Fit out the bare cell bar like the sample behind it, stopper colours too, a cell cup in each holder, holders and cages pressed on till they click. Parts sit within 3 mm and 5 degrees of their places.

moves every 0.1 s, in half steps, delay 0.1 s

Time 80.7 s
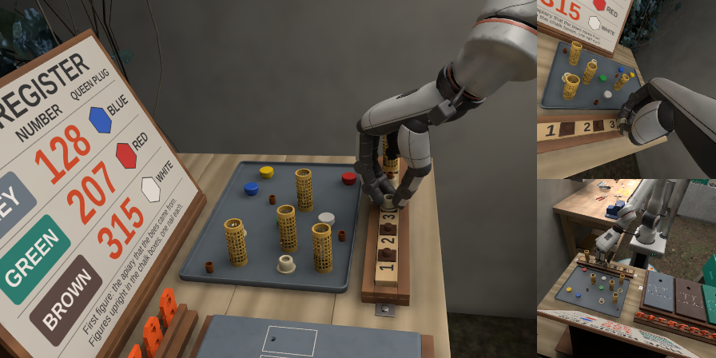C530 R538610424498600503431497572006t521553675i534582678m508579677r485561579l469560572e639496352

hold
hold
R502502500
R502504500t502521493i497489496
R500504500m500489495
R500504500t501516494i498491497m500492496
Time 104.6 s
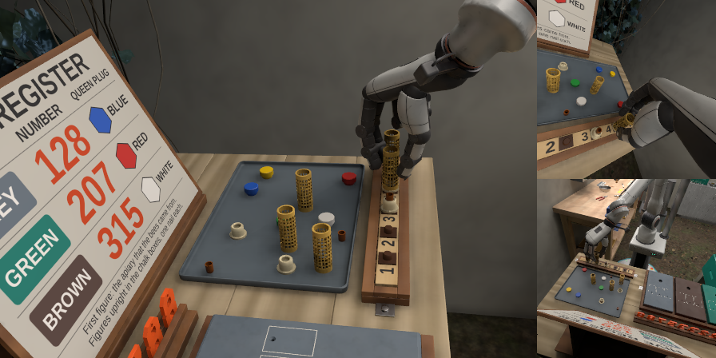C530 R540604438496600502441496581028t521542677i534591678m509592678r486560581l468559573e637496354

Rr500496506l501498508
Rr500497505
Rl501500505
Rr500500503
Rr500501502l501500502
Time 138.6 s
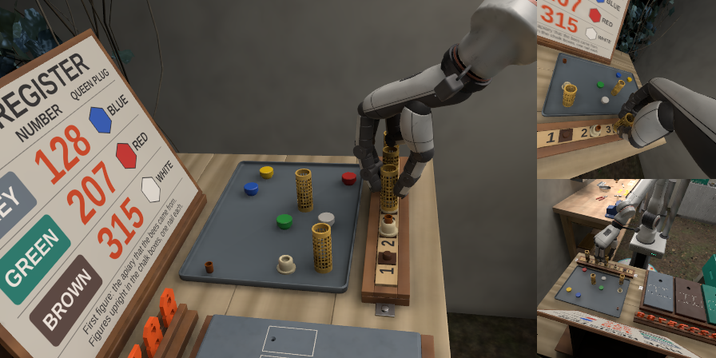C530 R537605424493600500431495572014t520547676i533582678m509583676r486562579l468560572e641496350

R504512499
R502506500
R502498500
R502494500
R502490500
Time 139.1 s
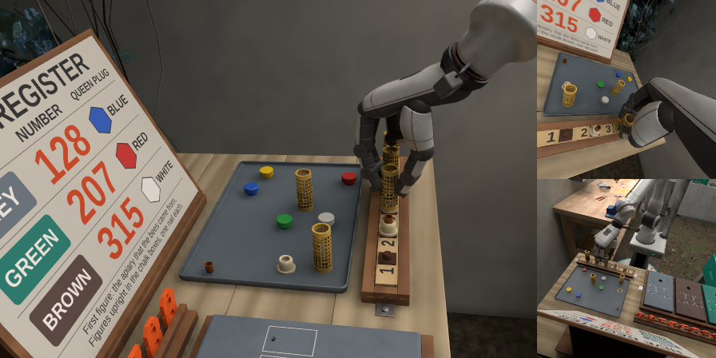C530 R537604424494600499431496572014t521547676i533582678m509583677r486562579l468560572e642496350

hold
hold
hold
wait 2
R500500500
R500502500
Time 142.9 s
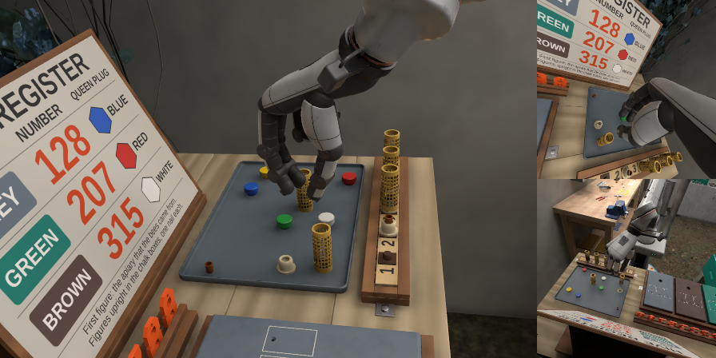C530 R503591403498600502427497568019t521547676i533587678m509587678r486557594l470556584e626497356

R482534489
R497528496
R504514501
hold
hold
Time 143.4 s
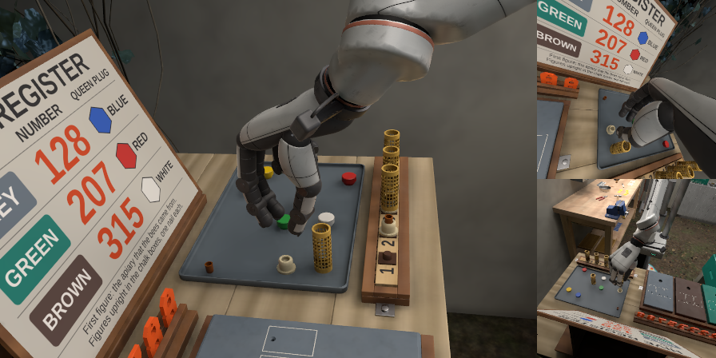C530 R497600399497600502426496567021t521545677i533588678m509588678r486557594l470556585e619498357

hold
hold
R502512502
R502528502
R502548500
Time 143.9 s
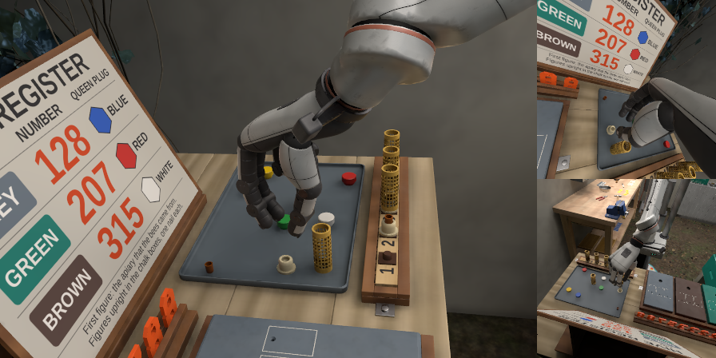C530 R497601399497600502426496567021t521545677i533588678m509588678r486557594l470556585e619498357

R502554500
R502552500500498500500
R502544500
R502530500
R502518500
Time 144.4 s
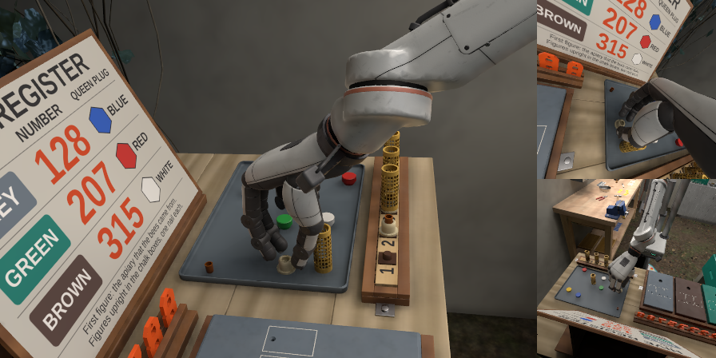C530 R497615399497600502425497566021t521545677i533588678m509588678r486557594l470556585e613499359

R502508500
hold
hold
Rt500504500i500498500m500498500
Rt500506500i500496500m500495500
Rt500506500i500495500
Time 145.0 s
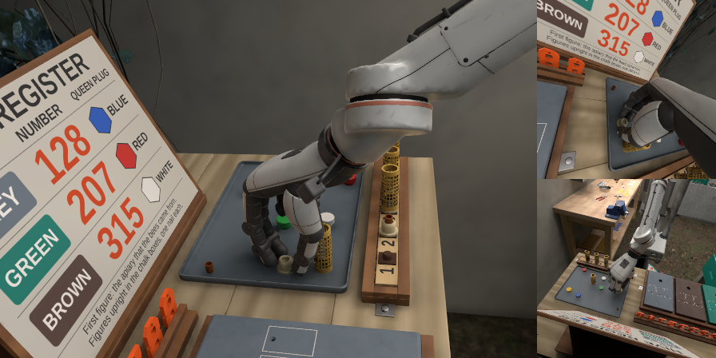C530 R497617399497600502425496566020t521546677i533587678m509587678r486557594l470556585e612500359

Rt500505500i500495500m500495500
Rt500501500i500499500m501500500
Rt501512496i499496498m500495498r500500498l500500498
Rt503523491i498491496m499490495r500500496l500500496
Rt504531488i497486495m499486493r500500496
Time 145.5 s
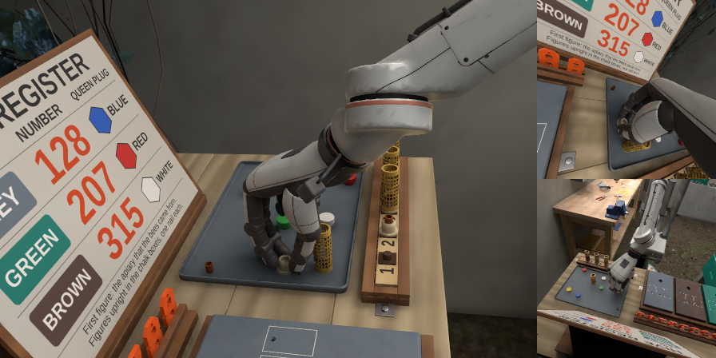C530 R497617399497600502425496566011t521551677i534583678m509583678r486557593l470556584e612500359

Rt503528489i497485495m499486493r500500496l501501496
Rm499486493r500500496l501501496
Rr500501496
Rr500501496l500501497
Rm500487494r499501496l500501497
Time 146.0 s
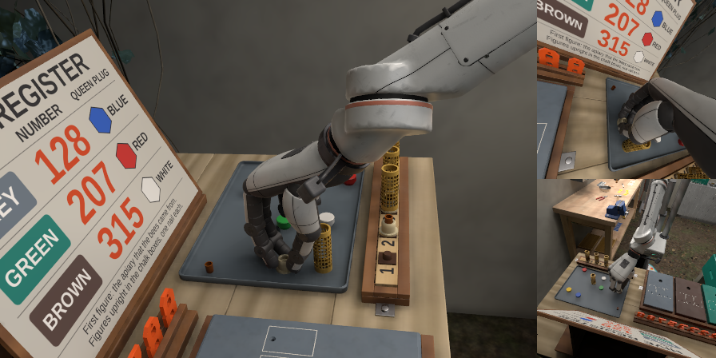C530 R497617399497600502425496566007t522554676i533583678m508582677r486557586l470557578e612500359

R502496502
R502482502t502527489i497485494r499501497l500501497
R502462500
R504438499
R510420499500502500500r500502499l500501499
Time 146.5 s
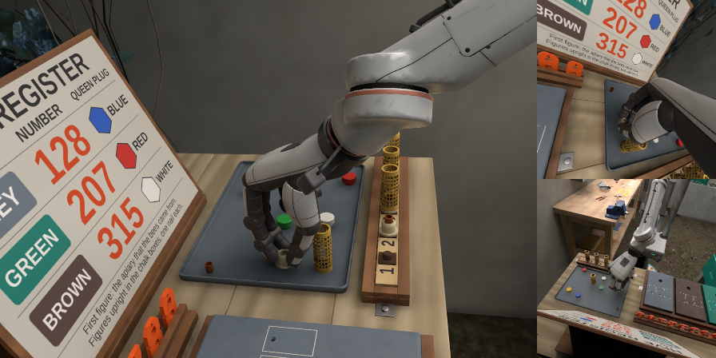C530 R497613399497600502425496566007t521554676i533583678m508581677r486558581l469559573e614499359

R534416495
R561428491500504498500
R585458487500506498500r500502499
R599484485500506500500
R603508485500506498500
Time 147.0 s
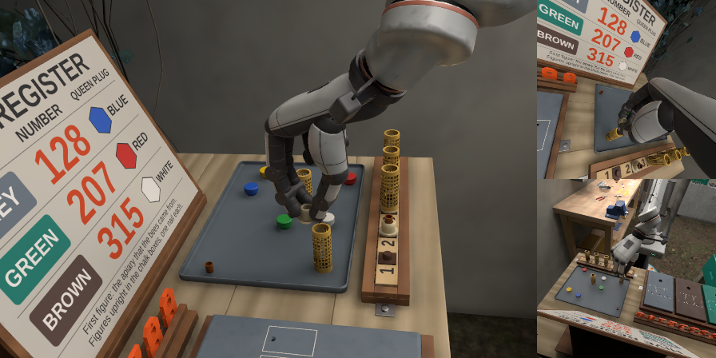C530 R509595398497600503427496568007t521554676i533583678m508581677r486560580l469560572e632496354

R599522485499506496500
R577540488499506496500
R551554492
R524552496
R508536499
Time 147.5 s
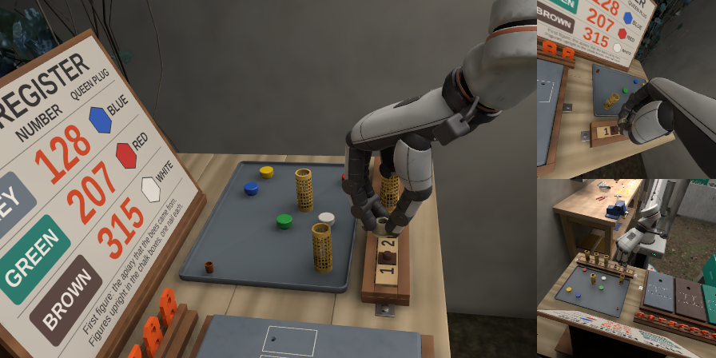C530 R531602394497600503431495572007t521554676i533583678m508581677r486561579l469560572e650496350

R502518500
hold
hold
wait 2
R500504500
R498508500502500498500
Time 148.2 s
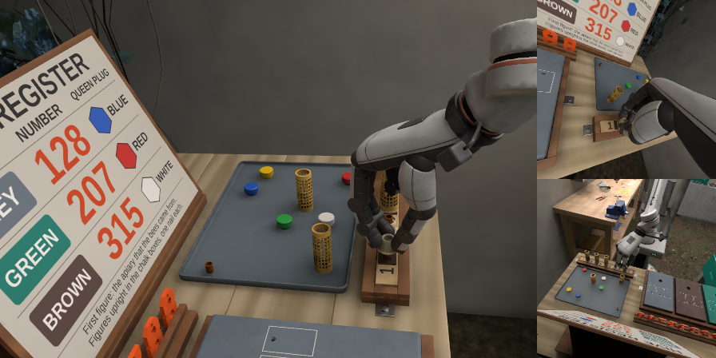C530 R532607394498600503431496572007t521554676i533583678m508581677r486561579l469560572e648496350

R498512500
R500510500
R502510502
R502506502
hold
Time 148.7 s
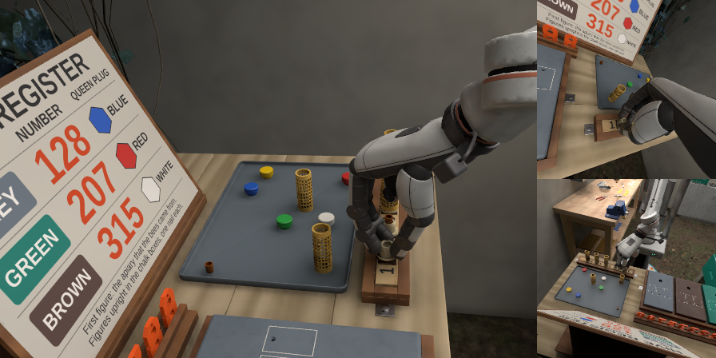C530 R532610394499600504431497572007t521554676i533583678m508581677r486561579l469560572e646496351

R500500500
hold
hold
R500504500
R500508500
R502510500
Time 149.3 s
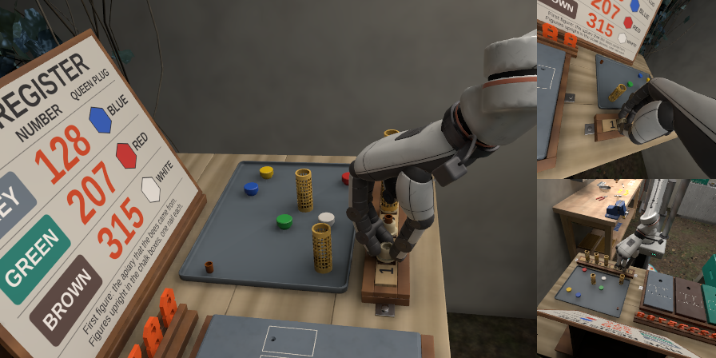C530 R531611394499600504431496572007t521554676i533583678m508581677r486561579l469560572e645496351

R502514500t502527489i498485494m500488495
R502518500
R502520500
R502524500t504529489i497487496
R502526500
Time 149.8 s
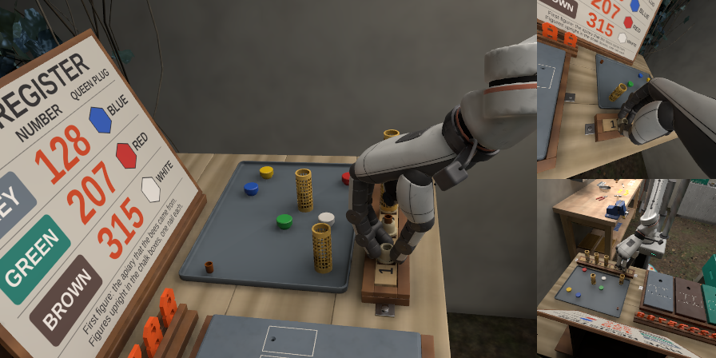C530 R531612394498600504431496572007t520553676i534581677m509581677r486561579l469560572e644496351

hold
hold
R502518500
R502512500
R502506500
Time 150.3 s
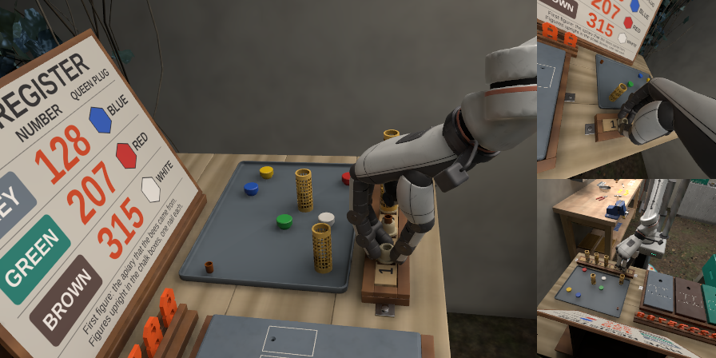C530 R531612394498600505431495572007t520553676i534581678m509581676r486561579l469560572e644496351

R502500500498500498500
R502494500
R500490500t503528489m499487494
hold
hold
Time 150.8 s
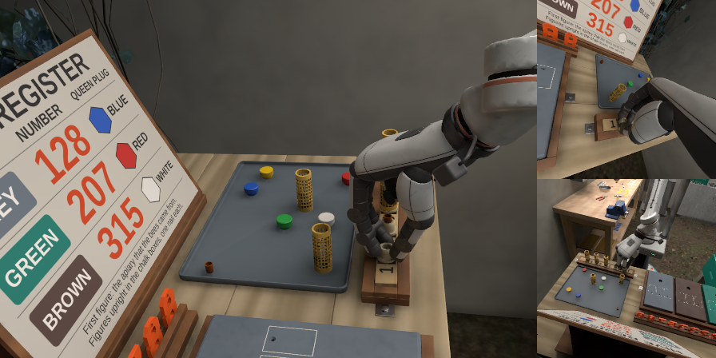C530 R532611394499600504431497572006t521554676i535582678m509582677r486561579l469560572e645496351

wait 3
R500500500
R500504500
R502506500
Rt502520492i497489496m500489495
Rt501507498i499496499m500496499
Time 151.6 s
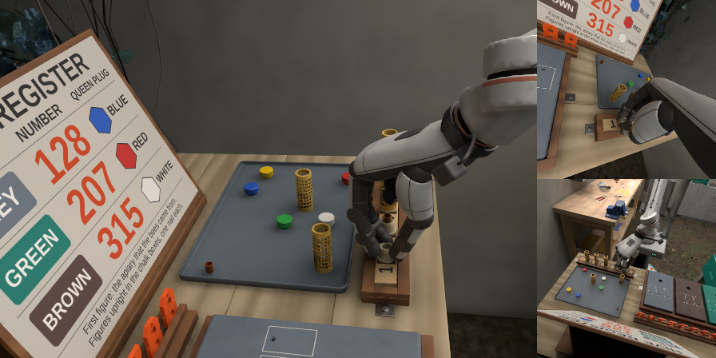C530 R531611394499600504430497572006t521555676i535582678m508582677r486561579l469560572e645496351

Rt500499500i500501500m500501500
Rt500499500m500501500
Rt500499500i500502500m500502500
R500500500t500499500i500502500m500502500
Rt500495500i500505500m500505500r500499502l500499502
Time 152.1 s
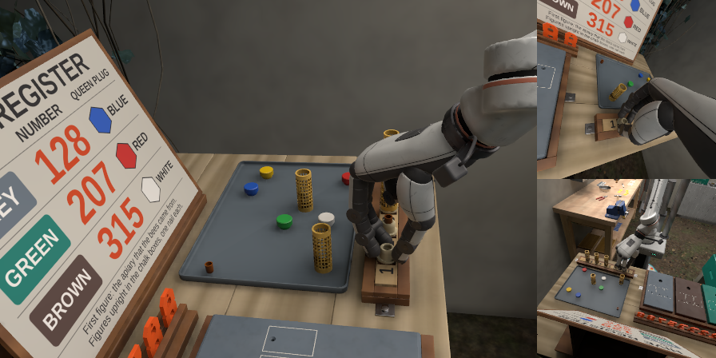C530 R532611394499600504430497572011t521551676i535584678m508584678r486561579l469560572e645496351

Rt501494500i499504500m500505500r500500505l500500504
Ri499502500r500497508l500498505
Rm501499500r500499504l501497508
Ri500499500r500496506
Rr500497505l501500502
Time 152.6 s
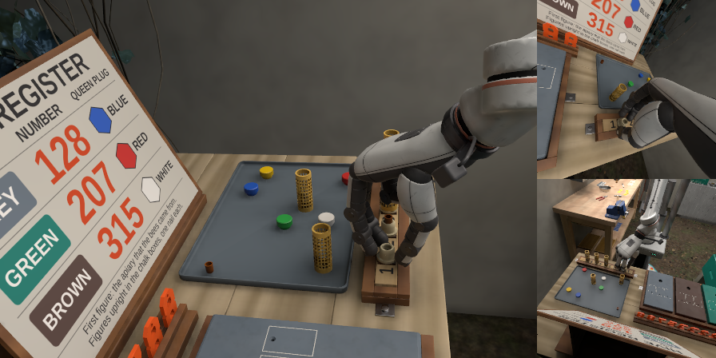C530 R531611394499600503430497572022t521545676i534588678m509589678r486559587l469557579e645496351

Rl501500502
Rr500500503
Rr500501502l501499503
R500498502r500501502
R500484502
R496466501
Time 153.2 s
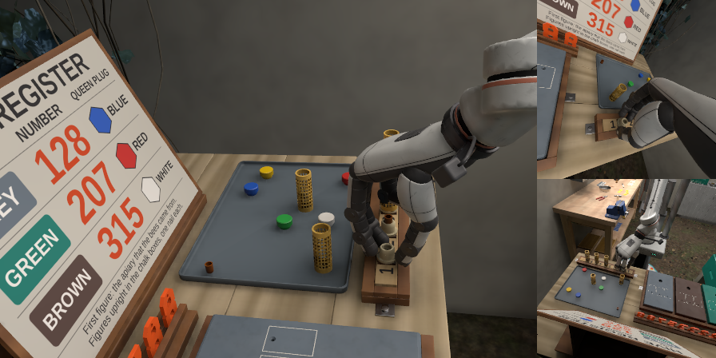C530 R531611394499600503430497572021t521545676i534588678m509587678r486557593l470556584e645496351

R476446504
R453438507500498500500t500502500i500498500m500498500
R425446511500496502500t500505499i499496499m500497499r500500499l500500499
R407460514t500501500i500498500m500499500r499500500l500499500
R397474515500496502500t500506499i500496499m499497499r500500499l500500499
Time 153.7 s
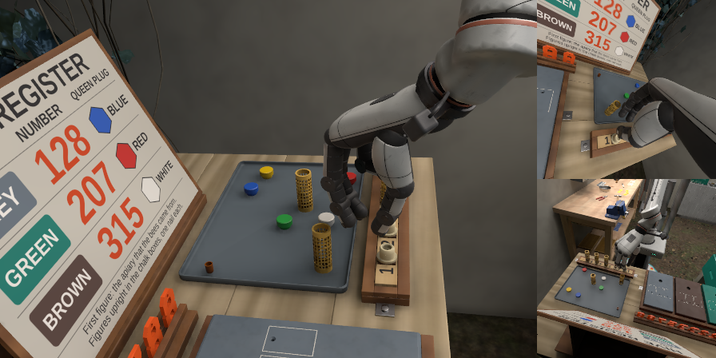C530 R522598395498600504429496571017t522547676i534586678m509586677r486557594l470556584e642496352

R395482516503496504500t501513496i499493498m499494498r500500496l501501497
R395488516503496504500t500499501i500501500m500501501r500501500l501500500
R393492516501496506500l500500502
R393496516501496506500
R397500515503496506500m500501500r500500501l500500501
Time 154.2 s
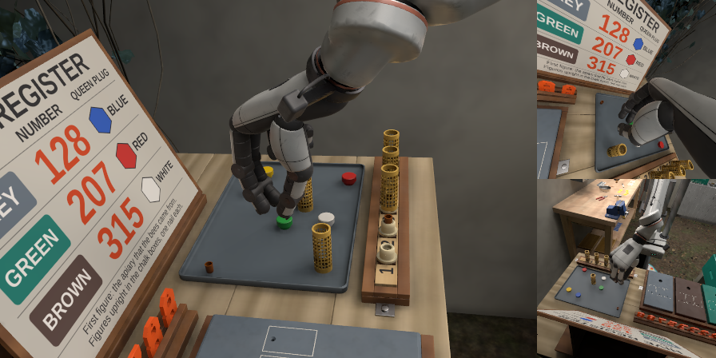C530 R492594399498600504427496568012t522551676i533584678m509585678r486557593l470556584e617498357

R409510514
R429520511501498506500t500499500
R460526506
R488524504
R500514502
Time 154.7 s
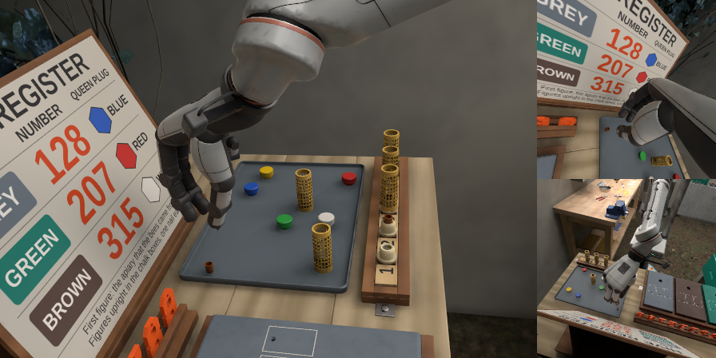C530 R470598402496600504425494566016t521548677i534585678m509586678r486557594l470556585e598506361

hold
hold
hold
hold
hold
R502512500
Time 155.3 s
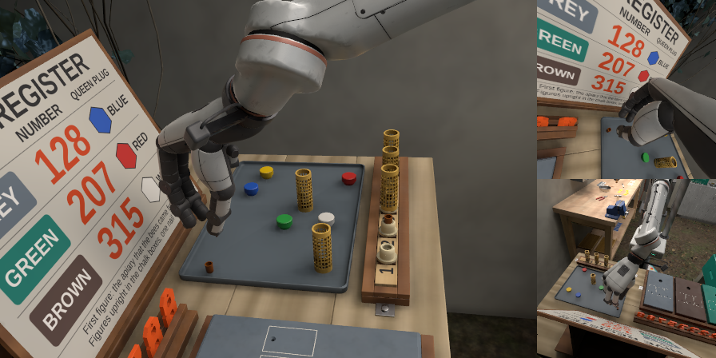C530 R470600402494600505426493566017t521547677i534585678m509586678r486557594l470556585e598506361

R502528500
R502546500
R502556500
R504554501
R504542501
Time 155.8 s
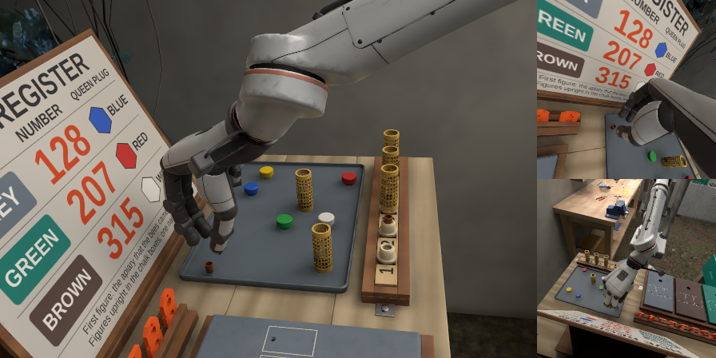C530 R470609402495600505425493566017t521547677i534585678m509586678r486557594l470556585e595508362

R502530500
R502522500
hold
hold
Rt500503500i500498500m500497500
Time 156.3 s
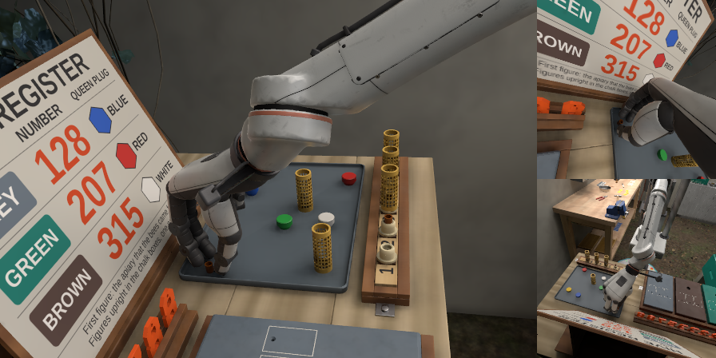C530 R470617402494600505426493566016t521548677i534585678m509586678r486557594l470556585e592509362

R502502500t500505500i500496500m500495500
Rt500505500i500495500m500495500
Rt500505500i500495500m500495500
Rt500505500i500495500m500495500
Rt500501500i500499500m500495500
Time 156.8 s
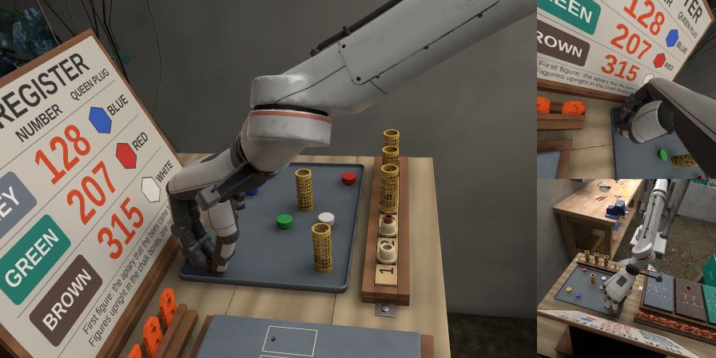C530 R470617402494600505426493566006t521552677i534580678m509579678r486557594l470556585e592509362

Rt500502499i500498499m500498500
Rt501506498i499497499m500500499r500500498l501500498
Rr500500496l501500496
Rr500500496
Rt501504499i499496499r500500496l500501497
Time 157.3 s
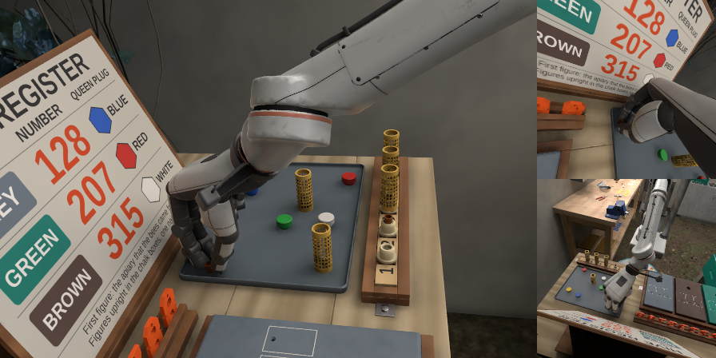C530 R470617402494600505426493566003t521554677i534580679m509576677r486557591l470556582e592509362

Rr500501497l500501497
hold
R504498501r500501498
R504486501
R506468499
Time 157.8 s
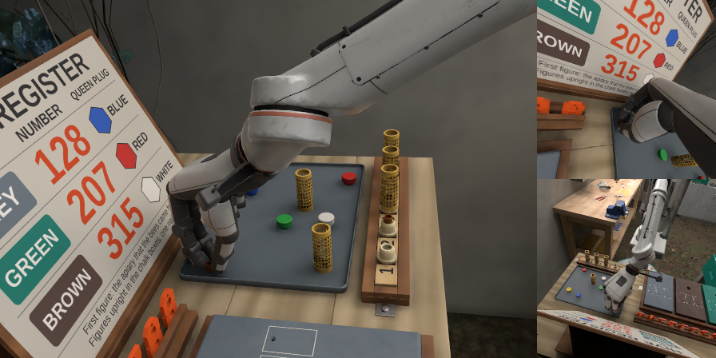C530 R470616402495600505426493566003t521554677i534580679m509576677r486558587l470557579e592509362

R520446497
R538434496
R564438494500502500500
R582448492
R596460490500504500500
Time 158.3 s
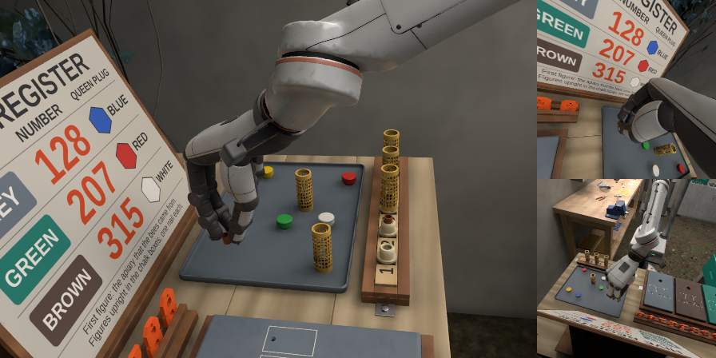C530 R480603401494600505426492567003t521554677i534580679m509576677r486558586l470557578e603503360

R600470491498504498500
R600478491497504496500
R602480491
R604484491499504496500
R606490490
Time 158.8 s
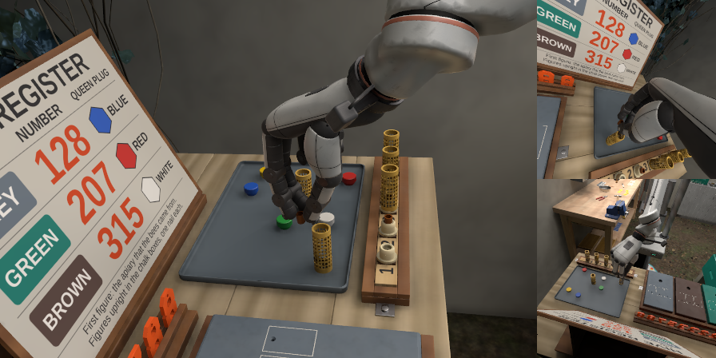C530 R507596399493600505428492569003t521554677i534580679m509576677r486558586l470557578e629496355

R601500489499504496500
R598510489
R574528493499502496500
R548544497
R522544499497502496500
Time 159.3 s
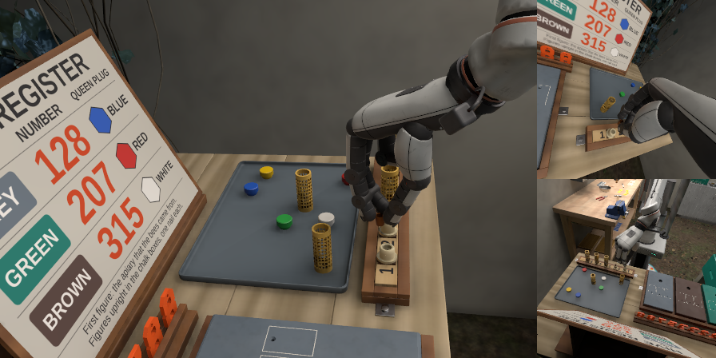C530 R531599396494600505430492571003t521554677i534580679m509576677r486558586l470557578e652497349

R508534499
R502516500
hold
hold
R500500500
hold
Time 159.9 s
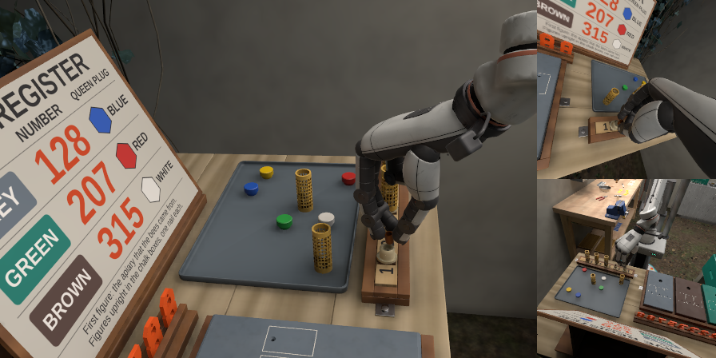C530 R533605396495600504430493572003t521554677i534580679m509576677r486558586l470557578e651496349

hold
hold
R500504502494500503500
R499508504491500505500
R499510504
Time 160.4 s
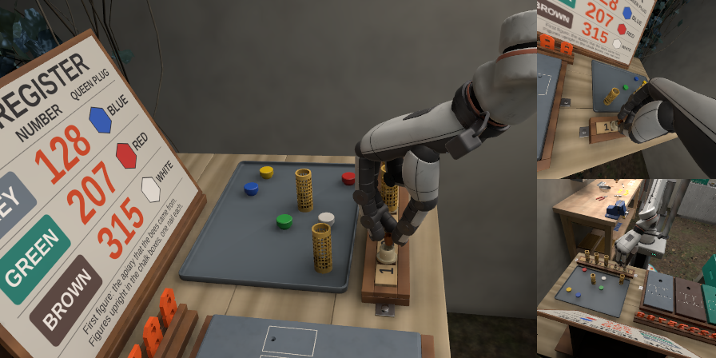C530 R532606396494600502431494572003t521554677i534580679m509576677r486558586l470557578e651496349

R500508502
hold
hold
hold
R500500502498500500500t501502500i500498499
